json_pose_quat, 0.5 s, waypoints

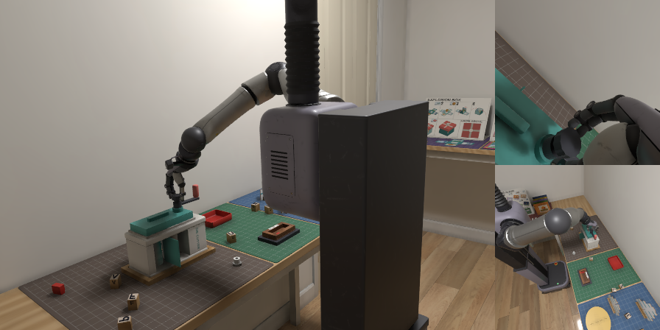R 533 -13 192, -1 0 -100, 100 -6 -1, 37, tips 12 15 104, 20 64 105, 5 64 105, -8 34 51. Base. Camera -437 639 552, 69 -68 -23, -71 -70 -5
{"arm": {"position": [0.533, -0.013, 0.192], "rotation": [0.005, -0.727, -0.686, 0.002], "gripper": 0.037, "thumb": [0.012, 0.015, 0.104], "index": [0.020, 0.064, 0.105], "middle": [0.005, 0.064, 0.105], "ring": [-0.008, 0.034, 0.051]}, "base": [0.000, 0.000, 0.000]}

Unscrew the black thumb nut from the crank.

{"arm": {"position": [0.533, -0.013, 0.194], "rotation": [0.000, -0.992, -0.124, -0.004], "thumb": [0.013, 0.015, 0.104], "ring": [-0.008, 0.034, 0.055]}}
